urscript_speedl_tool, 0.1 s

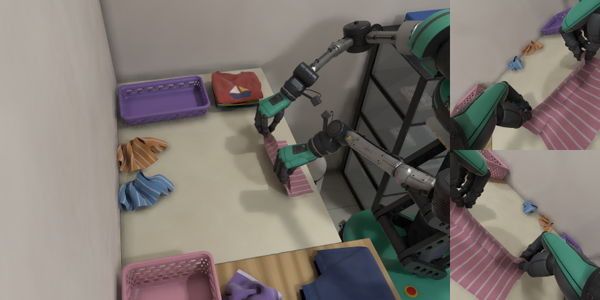R 136 936 1050, -12 99 -5, -91 -13 -39, 0, tips 13 39 125, 19 52 126, 4 52 126, -13 47 121, -28 49 110. L 173 930 864, -14 99 1, 99 14 -3, 0, tips 15 -39 125, 21 -51 126, 4 -49 126, -13 -47 122, -27 -49 109. Base. Camera 1772, 0 69 72, 100 0 0

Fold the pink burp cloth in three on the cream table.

speedl(in_tool([0.007, -0.013, 0.003, -0.16, -0.07, -0.01]), a=5) # right
rq_move(255) # right
set_thumb([0.000, 0.000, 0.000]) # right
set_index([0.000, 0.000, 0.000]) # right
set_middle([0.000, 0.000, 0.000]) # right
set_ring([0.000, 0.000, 0.000]) # right
set_little([0.000, 0.000, 0.000]) # right
speedl(in_tool([0.002, 0.035, 0.008, 0.17, 0.00, 0.00]), a=5) # left
rq_move(254) # left
set_thumb([0.000, 0.000, 0.000]) # left
set_index([0.000, 0.000, 0.000]) # left
set_middle([0.000, 0.000, 0.000]) # left
set_ring([0.000, 0.000, 0.000]) # left
set_little([0.000, 0.000, 0.000]) # left
set_base([0.000, 0.000, 0.00])
